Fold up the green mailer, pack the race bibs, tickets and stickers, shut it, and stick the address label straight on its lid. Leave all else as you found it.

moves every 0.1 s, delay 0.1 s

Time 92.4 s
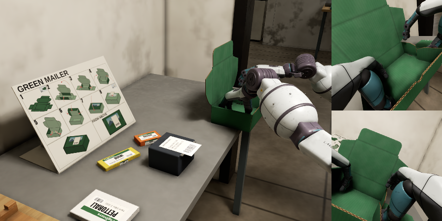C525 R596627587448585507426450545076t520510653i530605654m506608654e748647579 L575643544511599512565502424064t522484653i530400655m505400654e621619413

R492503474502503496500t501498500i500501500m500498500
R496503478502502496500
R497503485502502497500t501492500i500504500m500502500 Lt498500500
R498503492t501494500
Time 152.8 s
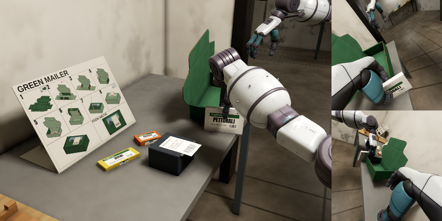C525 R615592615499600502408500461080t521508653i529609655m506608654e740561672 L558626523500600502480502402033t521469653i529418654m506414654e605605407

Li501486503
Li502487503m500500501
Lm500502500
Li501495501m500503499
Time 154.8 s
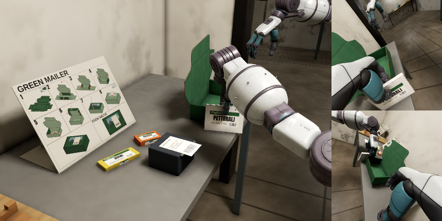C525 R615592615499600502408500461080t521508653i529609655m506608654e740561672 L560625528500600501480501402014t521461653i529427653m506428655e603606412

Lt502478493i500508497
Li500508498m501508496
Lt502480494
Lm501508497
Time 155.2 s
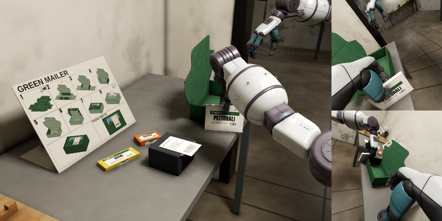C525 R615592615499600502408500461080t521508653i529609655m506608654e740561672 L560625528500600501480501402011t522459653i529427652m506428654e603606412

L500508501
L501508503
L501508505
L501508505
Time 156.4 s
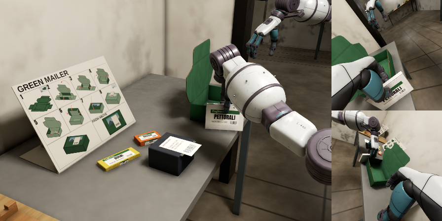C525 R615593615500600501408500461080t521508653i529609655m506608654e740561672 L561625531500600500480500402011t522458653i529426653m506428655e602606414

L499473497
L499466496t500481493i500509497
L499463497
L500462497
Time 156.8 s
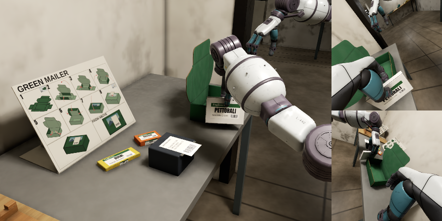C525 R615592615500600502408500461080t521508653i529609655m506608654e740561672 L560614530500600500480500402011t523458653i529426653m506428655e598601415

L500463497
L499463497
L497472506500503500500
L495485517500508500500
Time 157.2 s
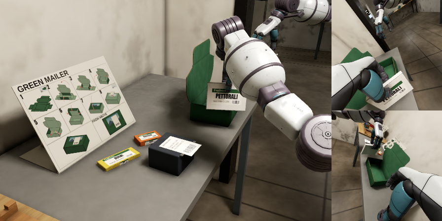C525 R615592615500600502408500461080t521508653i529609655m506608654e739561672 L560599529500600500480500402011t523458653i529426653m506428655e594595417

L494497526500511500500
L493504529499512500500
L493508529499512500500
L493508528500512500500
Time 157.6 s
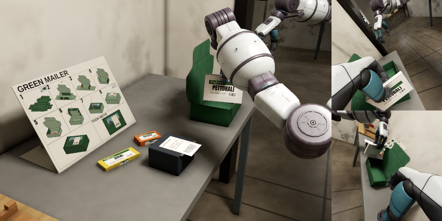C525 R615593615500600502408500461080t521508653i529609655m506608654e739561672 L557598539500600500465500406011t523458653i529426653m506428655e589594431

L494508525500511500500
L495506520500509501500
L497503512
L499500505
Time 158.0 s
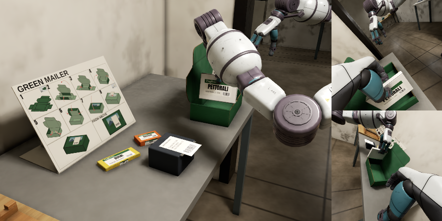C525 R615593615500600502408500461080t521508653i529609655m506608654e739561672 L555601548500600500452500412011t523458653i529426653m506428655e587594441

L500499500500500500500
hold
hold
L498500502
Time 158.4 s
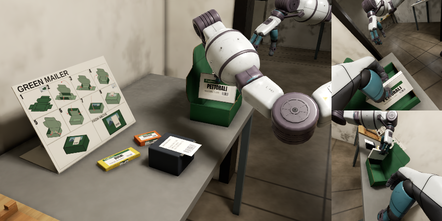C525 R615592615500600502408500461080t521508653i529609655m506608654e740561672 L555601549500600500452500412011t523458653i529426653m506428655e587593441

L494499504t499481494
L491499506499501500500
L490499506
L494500505
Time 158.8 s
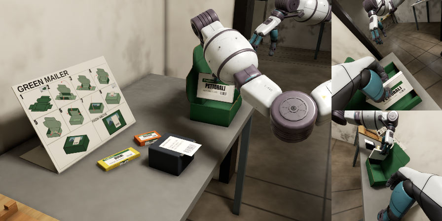C525 R615592615500600502408500461080t521508653i529609655m506608654e740561672 L552601551500600499451500413011t522458653i529426653m506428655e585592444

L497500502499500501500
L500503501
L501507501498500502500
L502513503496500502500
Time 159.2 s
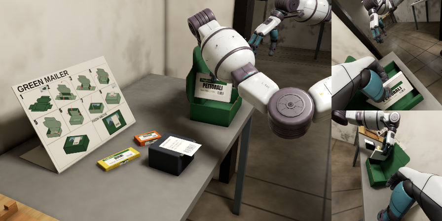C525 R615592615500600502408500461080t521508653i529609655m506608654e740561672 L551602552500600498451498413011t522458653i529426653m506428655e585592445

L502515505495500502500
L503518507493500503500
L504520508492500504500
L504521509491500505500
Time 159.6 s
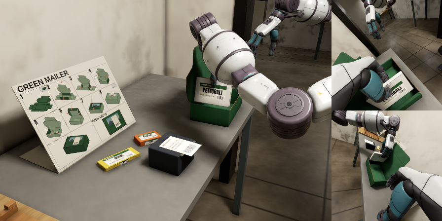C525 R615593615500600502408500461080t521508653i529609655m506608654e740561672 L551609553496599490451489413011t522458653i529426653m506428655e585592449

L504521509490500505500e497496512
L504522509489500505500e497495514
L505522509489500505500e498496516
L505520510490500505500
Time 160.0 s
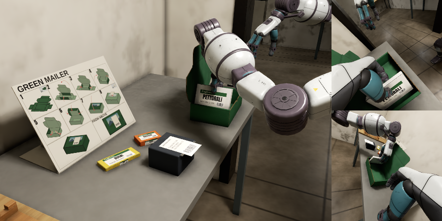C525 R615593615500600502408500461080t521508653i529609655m506608654e739561672 L553617556491597477452476416011t522458653i529426653m506428655e584591453

L505519509490500505500
L504517509490500505500
L504514508491500504500
L504511509491500505500
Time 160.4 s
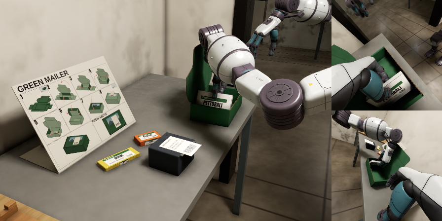C525 R615593615500600502408500461080t521508653i529609655m506608654e739561672 L554626559484591462455459421011t522458653i529426653m506428655e584590462

L504510510489500505500
L504508509489500505500
L504506508491500504500
L503504505495500503500t500482494i500510496
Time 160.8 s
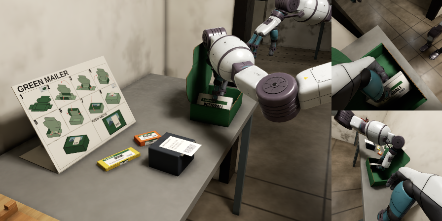C525 R615593615500600502408500461080t521508653i529609655m506608654e739561672 L555629562478583449458445428011t521458653i529426653m506428655e584588470

hold
hold
L500501499500500500500
hold
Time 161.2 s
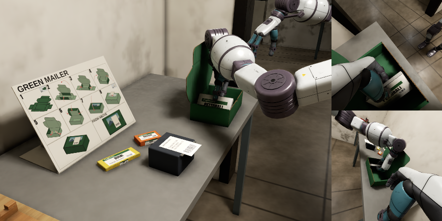C525 R615593615500600502408500461080t521508653i529609655m506608654e740561672 L556630563476581447459442430011t521458653i530426653m506428655e584587471

L498500500
L496499501
hold
L498500501
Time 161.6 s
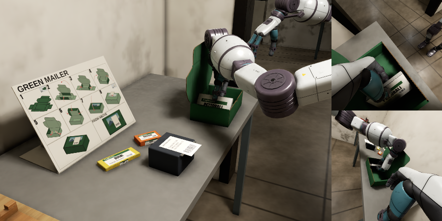C525 R615593615500600501408500461080t521508653i529609655m506608654e740561672 L555629563477581446459442430011t521458653i530426653m506428655e584587472

Lt502482494
hold
Lt501484495i500509497
L500502499501500501500t500493498i500504499m500504498
L501504498501500502500t499500500i500499500m500499500
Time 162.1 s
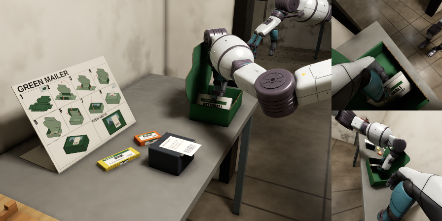C525 R615593615500600502408500461080t521508653i529609655m506608654e740561672 L555630563476581447459442430011t521458653i530426653m506428655e584587472

L501507498502501503500t500501500
L500509498502501503500i500499500
L500509500502500503500t500501500m500500499
L501509503502500501500t500502500i500498500m500499500
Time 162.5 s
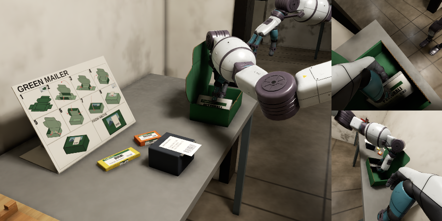C525 R615593615500600501408500461080t521508653i529609655m506608654e740561672 L555632563473581449461442429015t521460653i530424653m506426655e584589469

L502509504t500506500i500494500m500494499
L502509504501500499500t501510500i500487501m500487499
L502508505t501512500i500484501m500485498
L503508505502500500500t501511500i500486501m500482498
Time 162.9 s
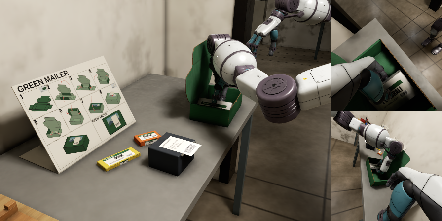C525 R615593615500600501408500461080t521508653i529609655m506608654e740561672 L556636565473582450461443428032t521467653i530415654m506416655e585591470

L503506505503500499500t500508500i500490500m500485498
L503505505504500499500i500496500
L502503505504501498500i500499500m500500501
L502502506505501498500m500506502
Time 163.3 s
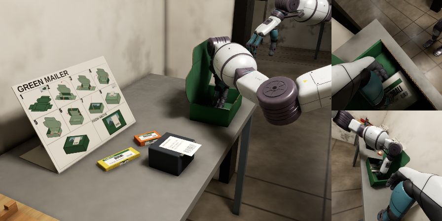C525 R615593615500600501408500461080t521508653i529609655m506608654e740561672 L557639567474584453460446425056t521477653i530403654m506399653e586593470

L502502506505500497500i500501500m500507502
L503502506506500497500i500502500
L503502505505500498500i500503500m500502500
L502501503504501499500i500503500
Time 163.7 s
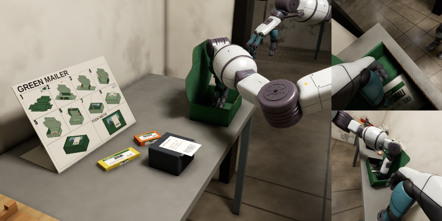C525 R615593615500600501408500461080t521508653i529609655m506608654e740561672 L558640570477589460458454422052t521477653i530404654m506406655e587595469

L501501502
L500500501501500499500
hold
hold
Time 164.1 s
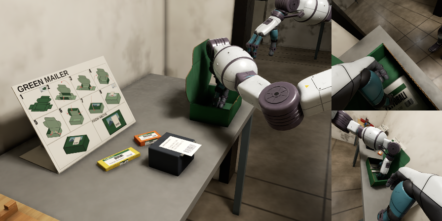C525 R615593615500600501408500461080t521508653i529609655m506608654e740561672 L558640571478590462457456421051t521478653i530406655m506406655e588596468

L501494498t500501500i500499500m500499500
L502486496501500500500t500504500i500496500m500496500
L502474491507498497500t500508500i500492500m500492500e496496480
L502467485514495493500t500510500i500490500m500490500
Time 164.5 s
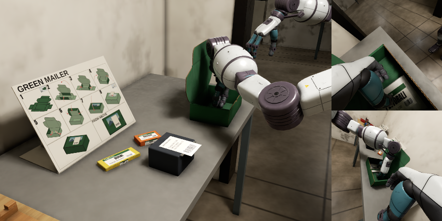C525 R615593615500600501408500461080t521508653i529609655m506608654e740561672 L559637570478590463457457421053t521478653i530405655m506405655e587595467

L500461476522491488500t500511500i500490500m500490500
L499462469527489486500i500493500m500493500
L493469455523487489500
L489480442515485493500
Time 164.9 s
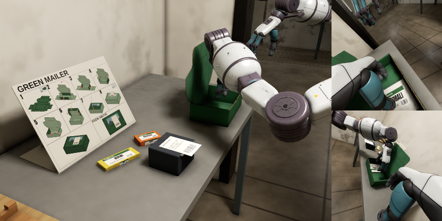C525 R615593615499600501408500461080t521508653i529609655m506608654e740561672 L560623563493599487462485409076t521490653i530394655m506394655e589599450

L486490435507484496500
L485496433502485498500
L484498433500486499500
L482498434500485500500
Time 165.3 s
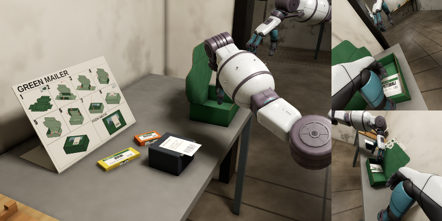C525 R615593615499600501408500461080t521508653i529609655m506608654e740561672 L555617535499600500484500401079t521491653i530393655m506392655e598602416

L475499437500485500500
L467500442499484499500
L456501452499485499500e508486472
L447502461499485500500
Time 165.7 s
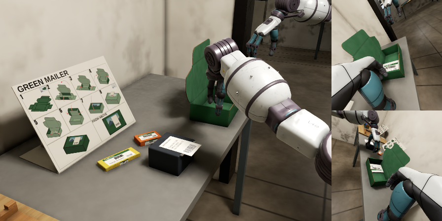C525 R615592615499600501408500461080t521508653i529609655m506608654e740561672 L544616511500600500506500400079t521491653i530393655m506392655e604598399

L441502468499485500500
L438503472500485500500
L437502474500485501500
L437503475499486501500
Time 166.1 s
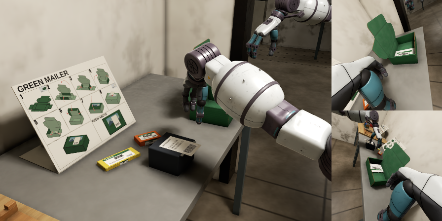C525 R615593615500600502408500461080t521508653i529609655m506608654e740561672 L520617497501600501527500404079t521491653i530393655m506392655e602594400

L437503475499486501500
L437503475499486501500
L438503476499485502500
L437502476499485502500
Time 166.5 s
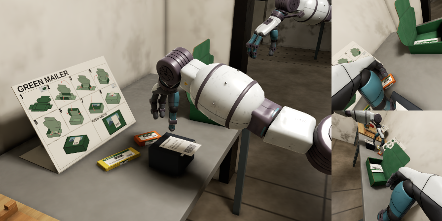C525 R615593615500600502408500461080t521508653i529609655m506608654e740561672 L498618488501600500543500410079t521491653i530393655m506392655e597591406

L438503476499486502500
L439503476499486502500
L448503480499488502500
L461501486499491502500
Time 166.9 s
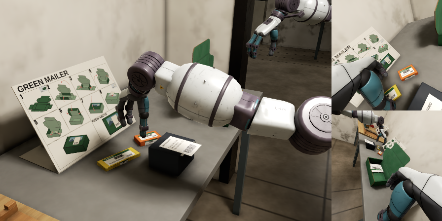C525 R615593615500600502408500461080t521508653i529609655m506608654e740561672 L470620476501600500562500422079t521491653i530393655m506392655e586582421

L479500493499495502500
L492499498
hold
hold
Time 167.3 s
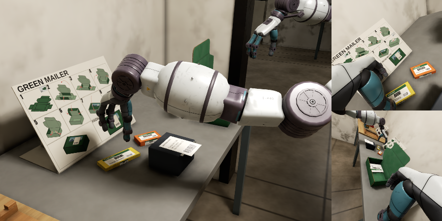C525 R615593615500600502408500461080t521508653i529609655m506608654e740561672 L462620473500600500567500426079t521491653i530393655m506392655e584580425

hold
hold
L499500501
hold
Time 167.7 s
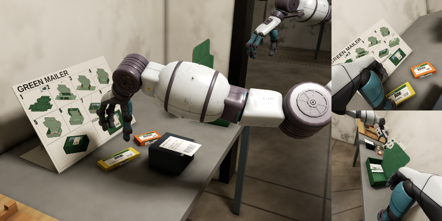C525 R615593615500600501408500461080t521508653i529609655m506608654e740561672 L462620473499600500567500426079t521491653i530393655m506392655e584580425

hold
hold
L500510500
L500522500501500500500
L500535500502501501500
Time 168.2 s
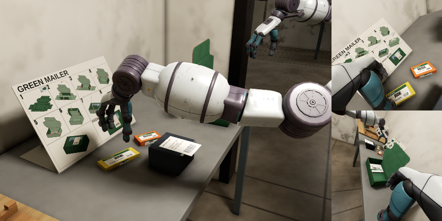C525 R615592615500600502408500461080t521508653i529609655m506608654e740561672 L462622473499600500567500426079t521491653i530393655m506392655e584580425

L500539499e506514500
L500538499
L500531499
L501525501
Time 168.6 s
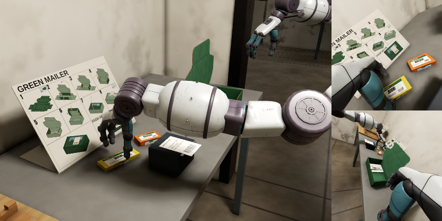C525 R615593615500600502408500461080t521508653i529609655m506608654e740561672 L462637473499600502566502425079t521491653i530393655m506392655e586585426

L500520500500500501500
L500514500
L500509500
L500504500
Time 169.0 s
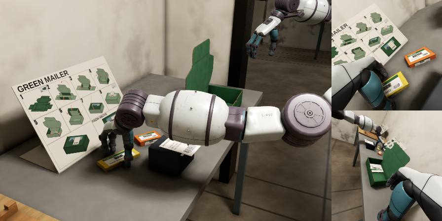C525 R615592615500600502408500461080t521508653i529609655m506608654e740561672 L462644473498600502566503425079t521492653i530393655m506392655e587588428

hold
Lt501500500
hold
Lt501497500i500502500m500502500
L500502500t501494500i500505500m500505500
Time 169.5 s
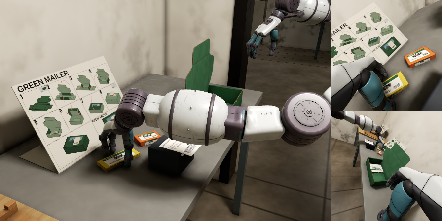C525 R615593615500600501408500461080t521508653i529609655m506608654e740561672 L462644473498600501566502425079t521492653i530393655m506393655e586588428

L500500500t501490500i500509500m500509500
Lt501488500i500511500m500510500
Lt500488500i500511500m500511500
Lt500490500i500511500m500511500
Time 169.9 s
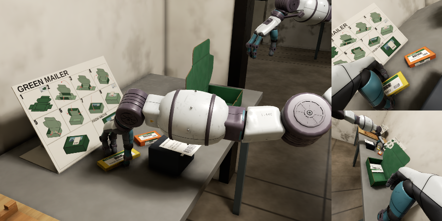C525 R615593615500600501408500461080t521508653i529609655m506608654e740561672 L462644473498600501566502425057t522481653i530404655m506404655e587588428

Lt500491500i500511500m500511500
Lt500501500i500501500m500500499
Lt500496499i500502499m500500499
Lt501490499i500504499m500501499
Lt501487498i500507498m500503499
Li500507499
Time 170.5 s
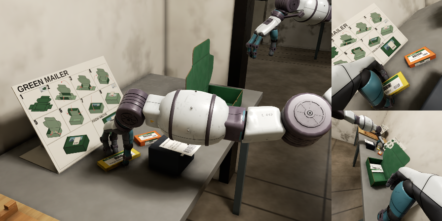C525 R615593615500600502408500461080t521508653i529609655m506608654e740561672 L462644473498600501566502425051t522479653i530408654m506408654e587588428

Lt501486498i500509499m500506499
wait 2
L500496500
L500489500
L500475500
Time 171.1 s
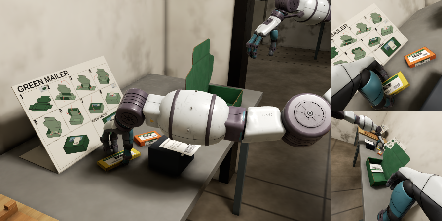C525 R615593615500600501408500461080t521508653i529609655m506608654e740561672 L462643473498600502566503425050t522479653i530408655m506408655e587588428

L501464501
L509456503500499500500
L520458508500498500500
L537470515500497499500e517509463
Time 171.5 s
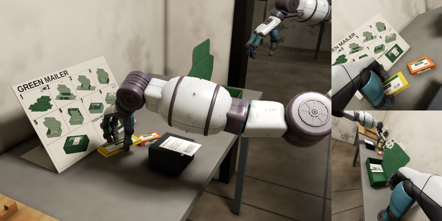C525 R615593615500600501408500461080t521508653i529609655m506608654e740561672 L465627475497600501567503426050t522479653i530408655m506408655e588586421

L551484521501496499500e523516458
L559493524501495499500e526518460
L561494526501495499500e525515466
L561495526500495499500
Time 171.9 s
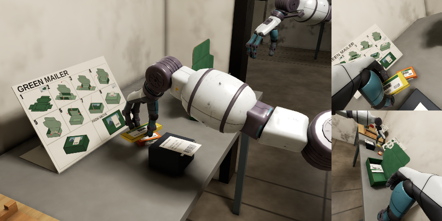C525 R615592615499600501408500461080t521508653i529609655m506608654e740561672 L487621484497600501572503431050t522479653i530409655m506408655e598592405

L561496526500495498500
L561496526500495498500
L560495525501495498500
L560495525501495498500
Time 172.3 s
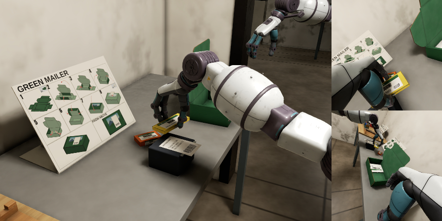C525 R615593615500600501408500461080t521508653i529609655m506608654e740561672 L512619495498600500577502436050t522479653i530409655m506408655e605596396

L560494526500495498500
L560495528500495499500
L558496530500495499500
L553497537500494498500
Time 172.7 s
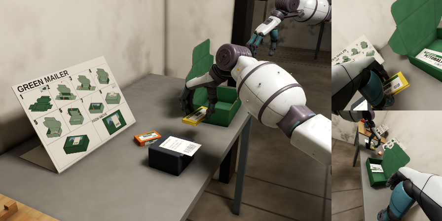C525 R615593615500600501408500461080t521508653i529609655m506608654e740561672 L536617505498600500582502443050t522479653i530409655m506408655e609600395

L547499545500494498500e491516530
L536502554500494499500e486518544
L525504560500495500500
L517505564500495500500
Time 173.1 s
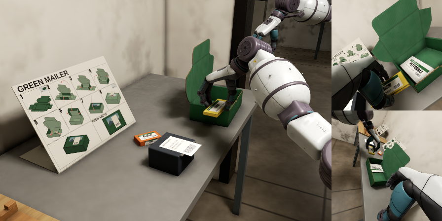C525 R615592615500600502408500461080t521508653i529609655m506608654e739561672 L551618526499600501587501450050t522479653i530409655m506408655e605607411

L514506565500495501500
L513505565500495501500
L512505562500495501500e491509561
L510504553501496501500e494505551
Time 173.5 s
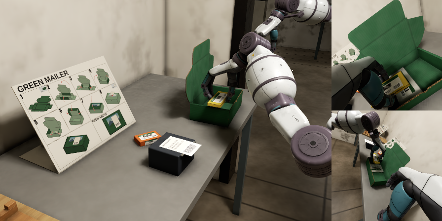C525 R615593615500600502408500461080t521508653i529609655m506608654e739561672 L556620549498600500590502456050t522479653i530409655m506408655e601613431

L507504540501497501500e497503538
L504502521
L501500507
hold
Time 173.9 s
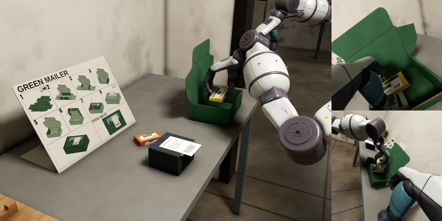C525 R615593616500600502408500461080t521508653i529609655m506608654e739561672 L558621563498600501591502459050t522479653i530409655m506408655e599614448

hold
hold
hold
L500506500
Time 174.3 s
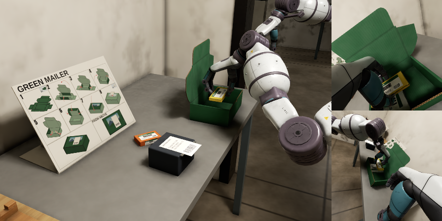C525 R615593615500600501408500461080t521508653i529609655m506608654e740561672 L558621563498600501591503459050t522479653i530409655m506408655e599614447

L500513499
L500522498
L500526498
L501530499
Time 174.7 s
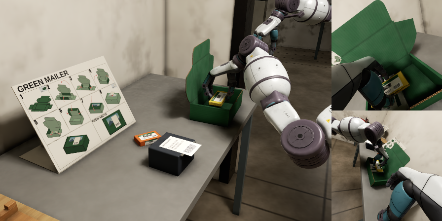C525 R615593615500600501408500461080t521508653i529609655m506608654e740561672 L558629562498600501591503459050t522479653i530409655m506408655e602617445

L500529500
L501523501
L500515500t500487498i499509498e503503496
L500509500
